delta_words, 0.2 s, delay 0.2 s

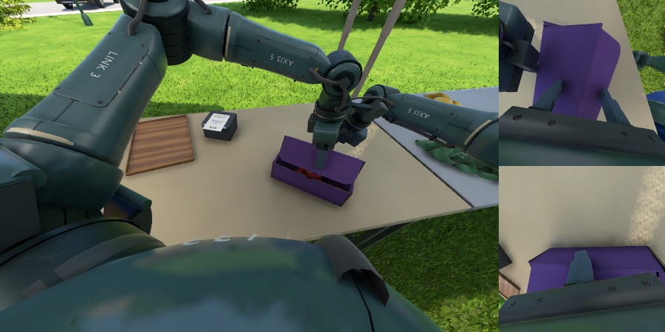R 268 398 441, -28 94 20, 85 34 -41, 0. L 204 319 327, 21 98 1, -45 11 -88, 69. Base. Head 26 49. Camera 471, 0 75 66, 100 0 0

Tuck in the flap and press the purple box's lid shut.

R left 1 near 1 tipaway 0 open 1 L right 6 down 26 away 13 tipaway 3 tipright 1 close 1 B500500500
